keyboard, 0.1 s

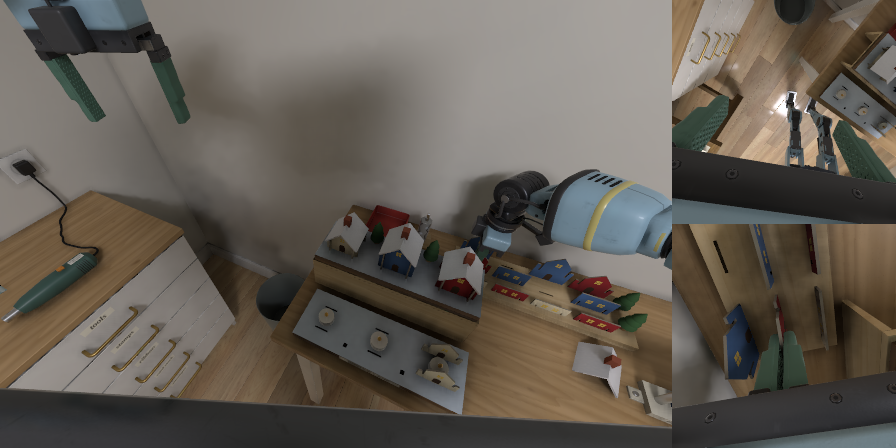R 359 541 406, 0 100 1, -43 1 -90, 2. L -266 153 355, 0 100 0, 100 0 -5, 110. Base. Camera 1414, 0 72 69, 100 0 0

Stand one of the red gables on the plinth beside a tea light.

R> r10 x2
